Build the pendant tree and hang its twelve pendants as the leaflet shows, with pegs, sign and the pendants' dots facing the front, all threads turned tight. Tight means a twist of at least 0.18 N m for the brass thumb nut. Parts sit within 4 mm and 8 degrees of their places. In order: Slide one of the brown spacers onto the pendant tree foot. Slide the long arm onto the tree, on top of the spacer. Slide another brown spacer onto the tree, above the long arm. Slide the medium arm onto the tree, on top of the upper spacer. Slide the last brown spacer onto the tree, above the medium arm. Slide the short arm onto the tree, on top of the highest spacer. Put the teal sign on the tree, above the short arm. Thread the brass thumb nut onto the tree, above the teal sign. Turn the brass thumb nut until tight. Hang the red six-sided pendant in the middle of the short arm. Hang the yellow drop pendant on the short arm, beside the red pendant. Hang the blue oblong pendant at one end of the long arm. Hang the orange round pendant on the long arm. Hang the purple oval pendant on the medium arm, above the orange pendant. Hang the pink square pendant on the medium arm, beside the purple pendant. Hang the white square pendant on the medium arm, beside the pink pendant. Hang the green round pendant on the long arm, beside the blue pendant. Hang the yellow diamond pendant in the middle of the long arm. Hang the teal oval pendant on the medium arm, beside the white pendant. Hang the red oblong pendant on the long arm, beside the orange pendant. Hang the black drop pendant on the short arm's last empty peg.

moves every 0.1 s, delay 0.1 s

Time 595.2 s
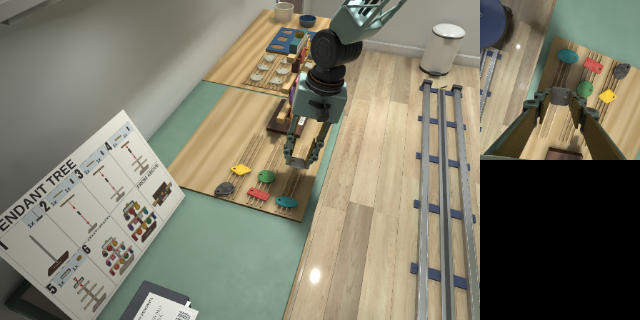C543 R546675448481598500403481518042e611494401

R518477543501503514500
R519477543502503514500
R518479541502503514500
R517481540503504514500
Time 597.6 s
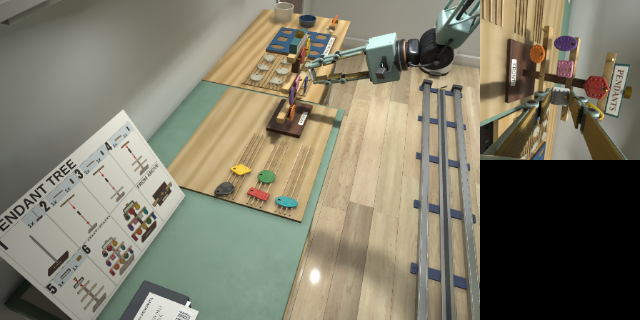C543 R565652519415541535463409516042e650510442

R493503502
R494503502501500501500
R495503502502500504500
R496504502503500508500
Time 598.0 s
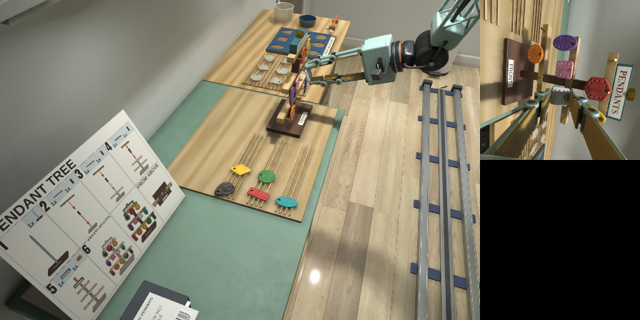C543 R562653519415539535464408515042e648513444

R496505502504500512500
R497504501505500513500
R498504501506500514500
R498504501506500514500
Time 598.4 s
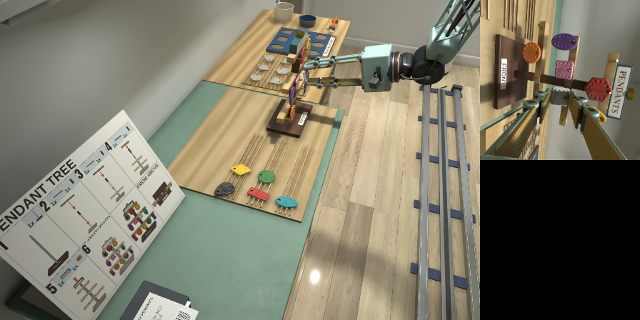C543 R561654520410525537477403510042e647524452

R497503502505499512500
R496502502504499510500
R496502501502500507500
R497501501501500504500
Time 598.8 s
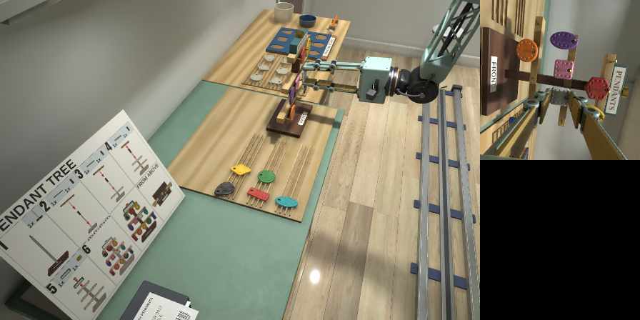C543 R559656521408509537492400503042e646535459

R498500501501500502500
hold
hold
hold
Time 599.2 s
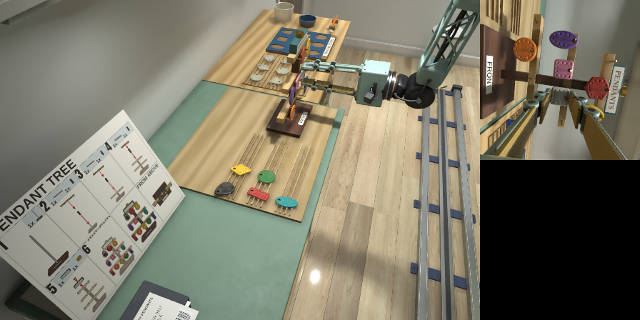C543 R559656521407506537494400502042e646536460

R500500499500500500510
R500500500500500500505
R500500500
hold
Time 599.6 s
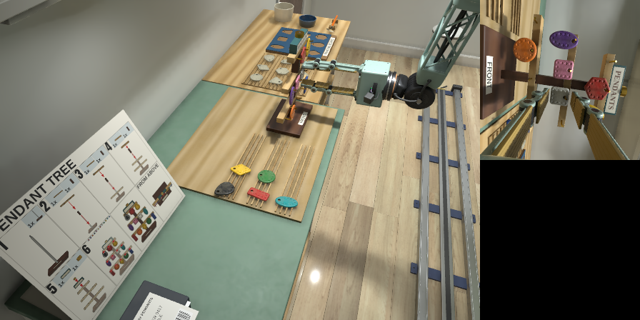C543 R559656521407506537494400502048e646536460

hold
hold
hold
R503500498
R508500497
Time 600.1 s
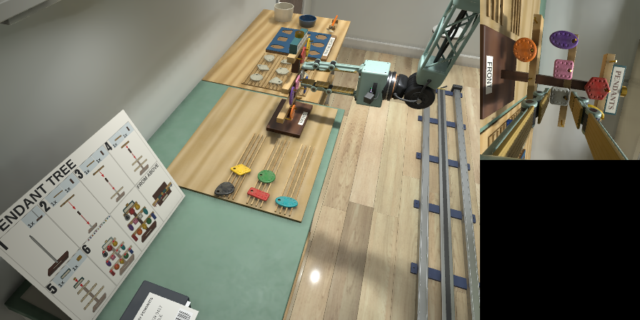C543 R559656521407506537494400502048e646536460

R514499494498500498500
R518499491496499495516
R517498486494497491500
R514500484491496488500
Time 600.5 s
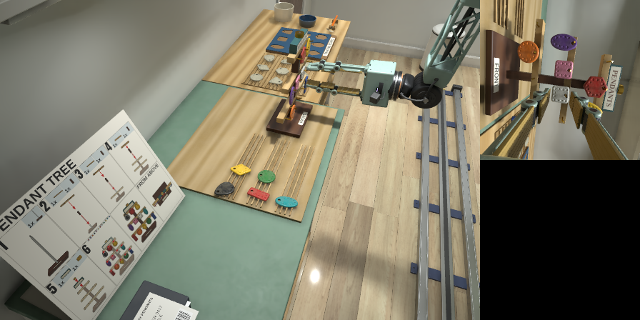C543 R565655518408511537490401506050e651530458

R508502480489495485500
R505502476489495483500
R500503472490494482500
R498503468490494482500
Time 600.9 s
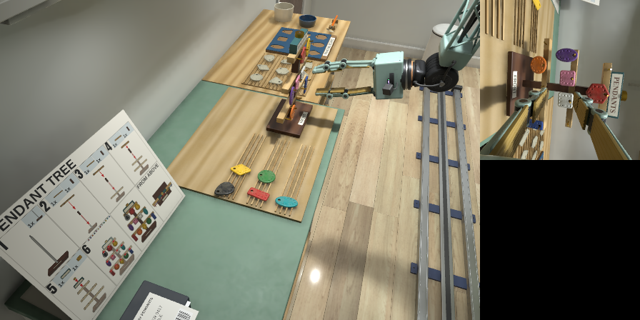C543 R568656509410533528471406518064e653514447

R494504465490494481500
R491504463490494481500
R486505462491494481500
R482506462491494481500
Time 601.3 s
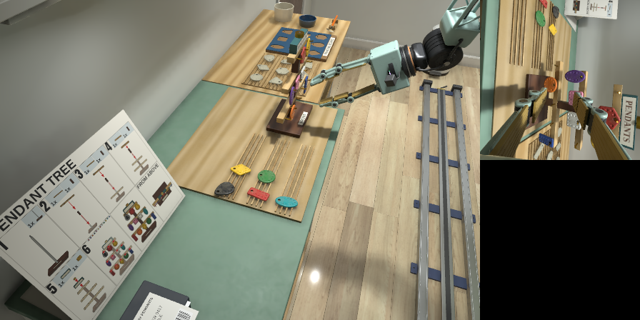C543 R565658495419556516448418526064e648502433

R477507461492493481500
R474508461493493481500
R471509462494494481500
R469510463495494482500
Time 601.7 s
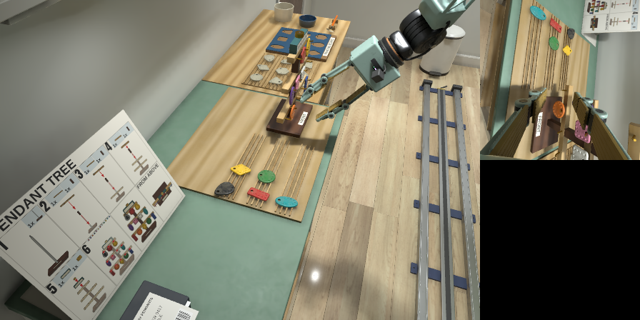C543 R556661479435576502428437529064e636495420

R468511466496495483500
R468513467496495484500
R468514467497496484500
R467515467498496484500
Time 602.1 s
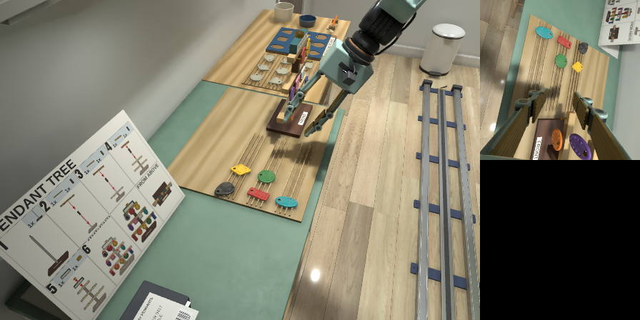C543 R543666465454589494413457526064e620496412

R467517468498496484500
R468519469499497484500
R471522470500498483500
R475522473500498483500
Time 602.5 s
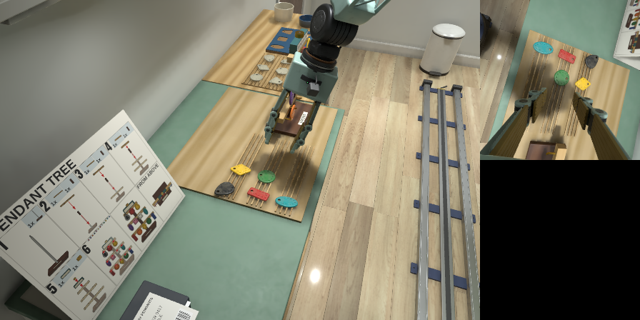C543 R529673452476597490405479522064e601503405

R481521479501499484500
R489516487501499488500
R495509493501500493500
R499504498501500497500
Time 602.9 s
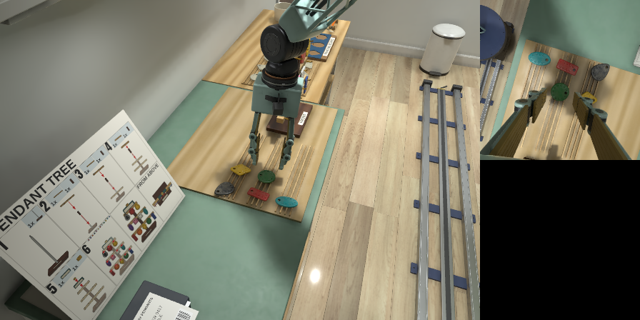C543 R522680444497600491402499520064e588511401

hold
hold
hold
R500505500500501500500
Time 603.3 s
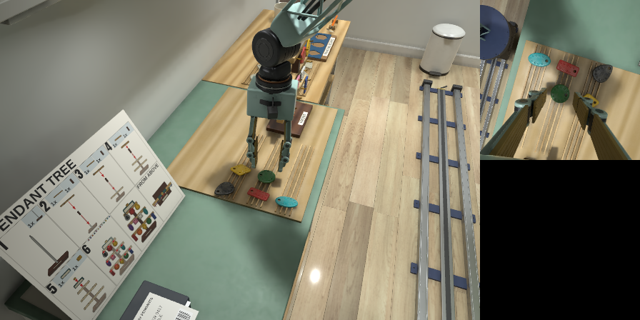C543 R522681444499600491402501520064e587511401

R500510500500503500500
R499518500500504501500
R499521500500505501500
R499520500
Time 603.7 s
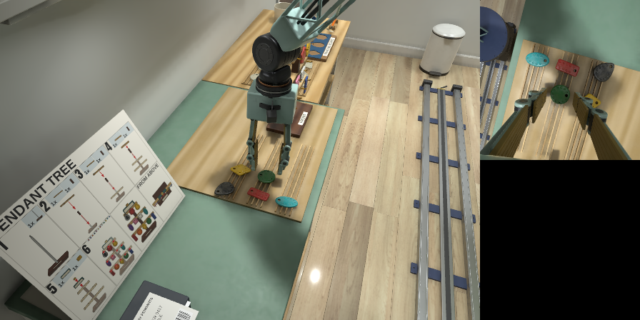C543 R522686444498600491403500524064e585515403

R500516499500502500500
R500510499
R500506499
R500502500
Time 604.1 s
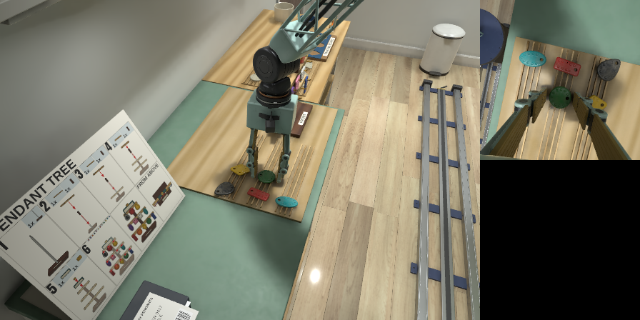C543 R522692444498600491404500527064e584518404

hold
hold
R500500500500500500485
hold
hold
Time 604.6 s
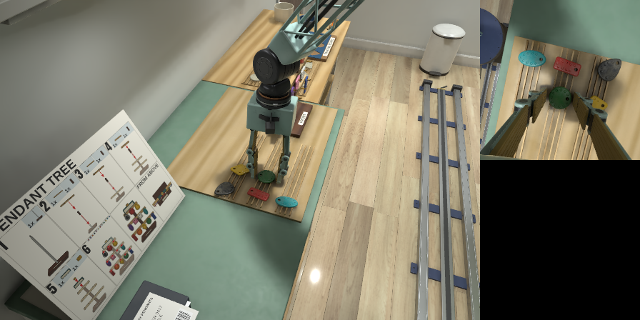C543 R522692444498600491404500527064e584518404

hold
hold
hold
R500499500500500500495
hold
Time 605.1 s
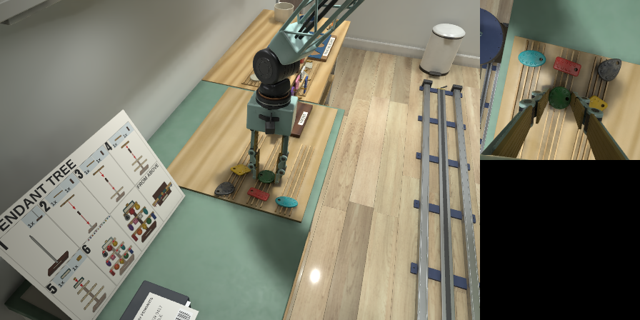C543 R522692444498600491404500527052e584518404

hold
hold
R500497500
R500493501
R502484502500500502500
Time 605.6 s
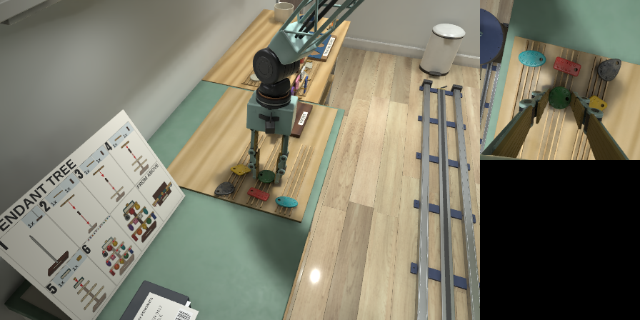C543 R522691444498600491404500527052e584517404

R505478506501500505500
R513472513501500509500
R520472520501499512500
R528475528501500514500
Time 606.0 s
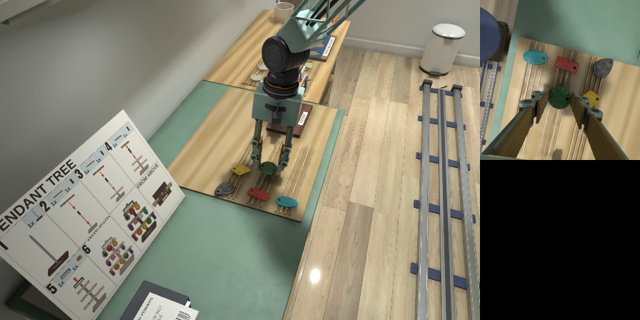C543 R525682447489599493404491527052e595507404

R533478533501500515500
R536482536502500514500
R536484537502501514500
R534487536503501512500
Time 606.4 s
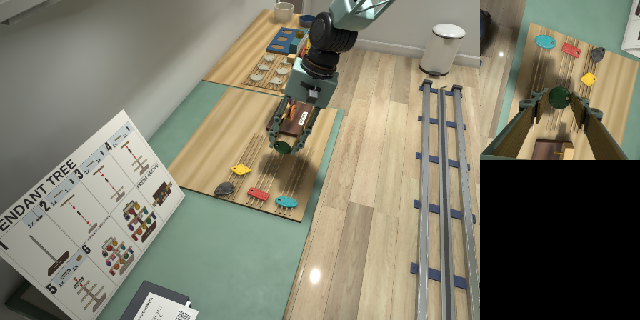C543 R538673461469595496408471526052e614499411

R533488537503501512500
R532490537503501512500
R531493540504502513500
R530495542504502514500
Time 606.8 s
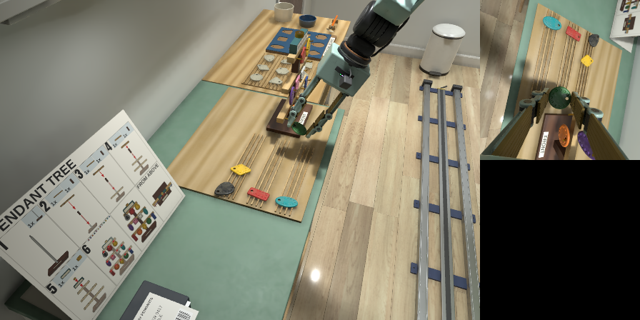C543 R552669476452588500415454526052e629497420

R529497546505502515500
R527499549506503515500
R525501550506503515500
R522504551506504515500
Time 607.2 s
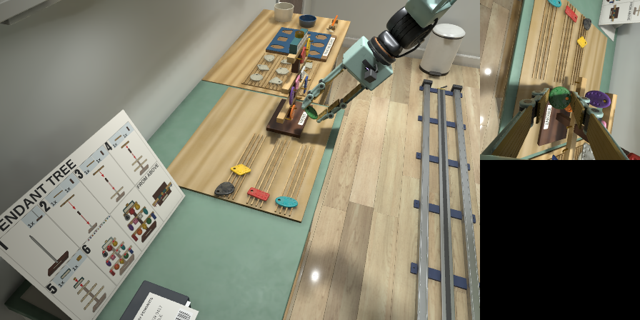C543 R564668495436577507427437525052e643504433

R519506552507504516500
R514508549508504517500
R509509545509504518500
R502511537508504517500
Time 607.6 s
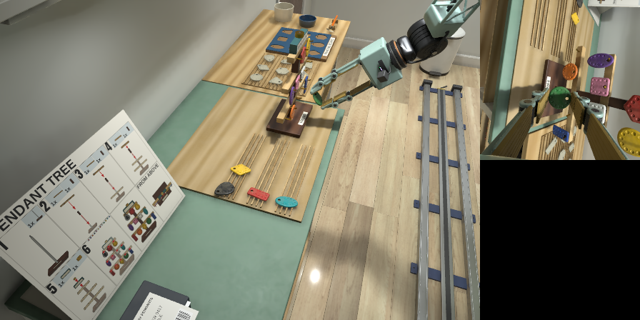C543 R571670515422560516443421521052e653518449

R496511527508504516500
R492509516506503512500
R492506508504503508500
R494503502502501504500
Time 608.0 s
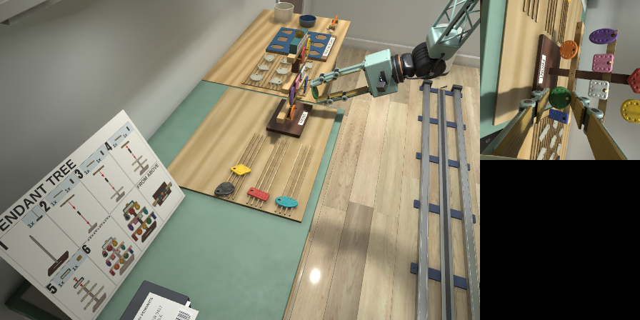C543 R570674526413542524460410515052e654531459

R496501499501501502500
hold
hold
hold
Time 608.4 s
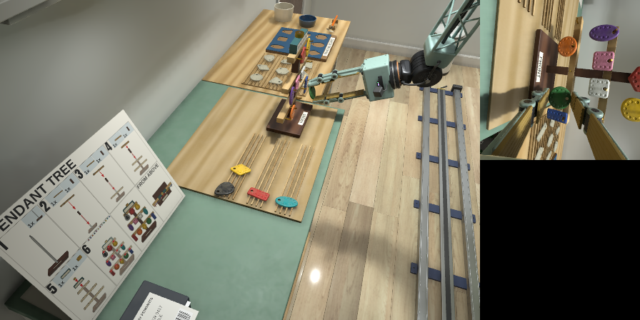C543 R569674526412540526463408515052e654532460

R500500500500499500500
R500500500
R498501500
R496502500
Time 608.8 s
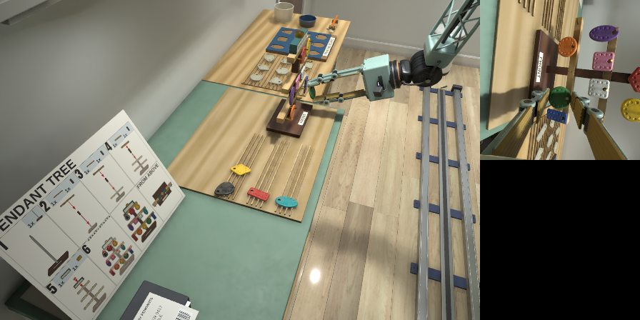C543 R569674526412540525463408514052e654532460

R494503501501499500500
R493504502
R493504502
R493503502501500502500
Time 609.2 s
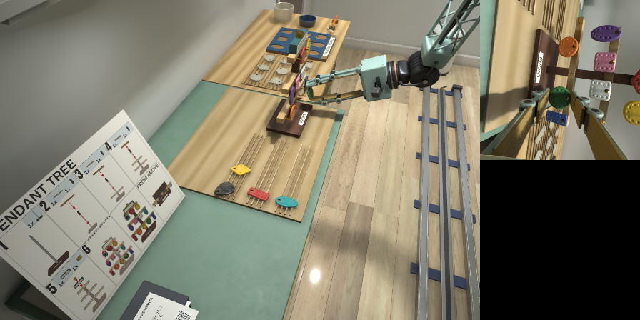C543 R566676527411539524463408513052e652534461

R494503501502500505500
R495504502503500508500
R497504502504500512500
R497504501505500514500
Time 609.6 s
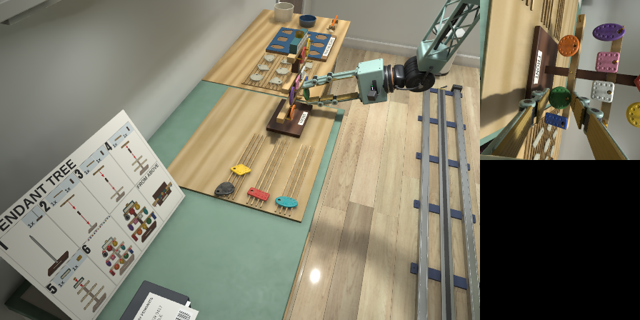C543 R564677527409532525469405510052e651541464

R497504501505500515500
R497503502505500514500
R497503502505500512500
R496502502504500509500
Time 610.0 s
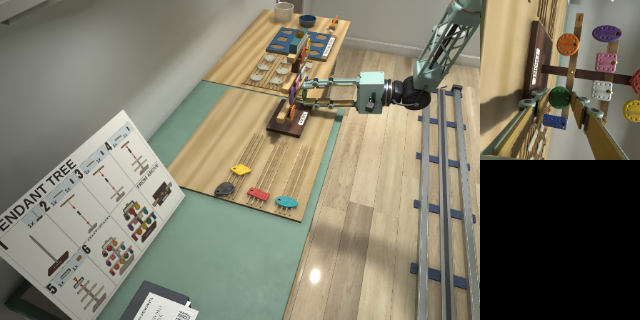C543 R563678528405514527487401504052e651555471

R496501502502500506500
R497501501501500504500
hold
hold
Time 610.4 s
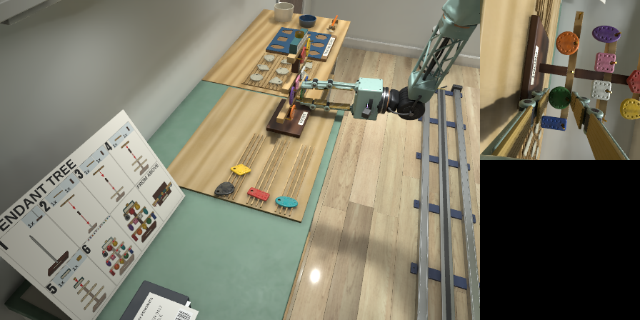C543 R561679529404506527494400501052e650561473

hold
R500500500500500500510
R500500500500500500508
hold
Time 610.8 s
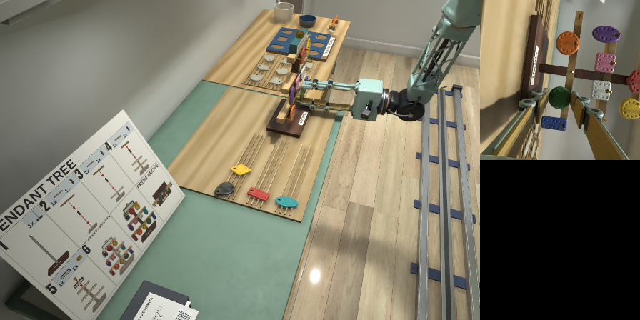C543 R561679528404505527495400501055e650561473

hold
hold
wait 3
R503500499
R508499498
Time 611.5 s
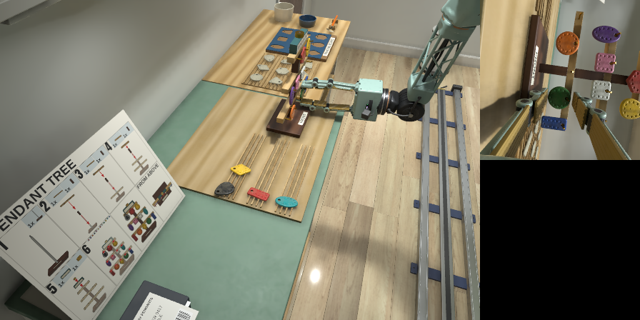C543 R561679528404505527495400501060e650561473

R515498494499499497500
R518495489497498494511
R516488480494496490500
R509483472493495486500
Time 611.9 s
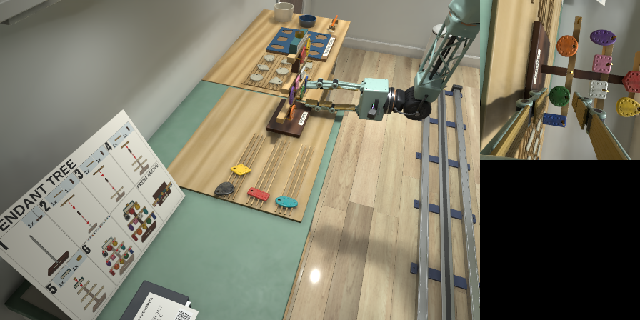C543 R567678525404511526490401503060e656552471

R503478463492494484500
R499476457492493482500
R494476451492492481500
R490477448493492481500
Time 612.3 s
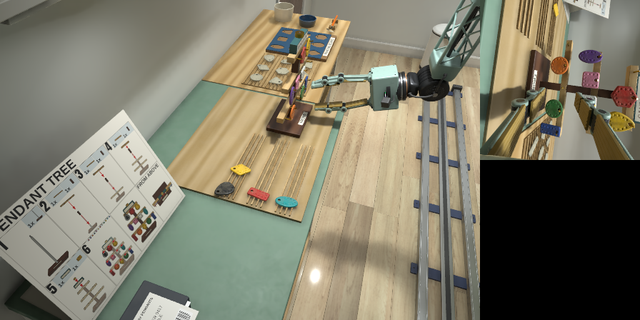C543 R569669510407533517469406512071e655526456

R485482447494493480500
R480486448494493480500
R473492450495492480500
R468499454495492479500
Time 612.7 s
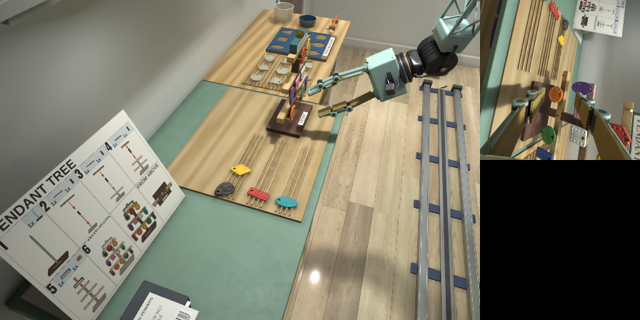C543 R562662489418556507445418516071e645505436

R462505458496493479500
R457508462496494479500
R456512468497496481500
R457512474498496483500
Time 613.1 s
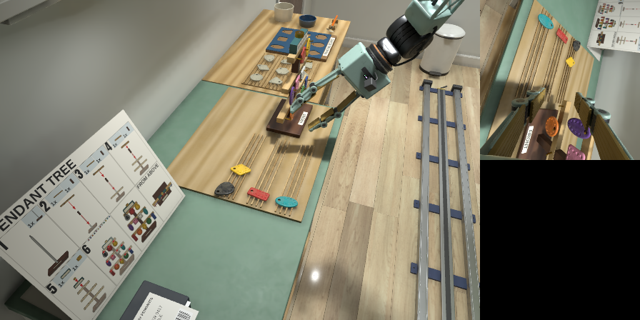C543 R547665472436577496423437514071e628499420

R459512477499497485500
R461511481500498486500
R462511482500498487500
R462511483500498487500
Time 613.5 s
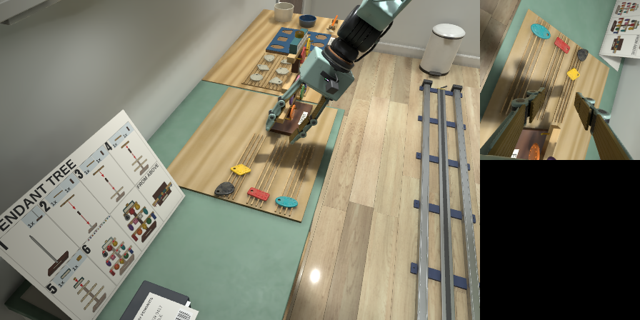C543 R530670463454589493411455512071e612502413

R462512484500499487500
R462512483500499486500
R463512483500499485500
R465514485500500484500
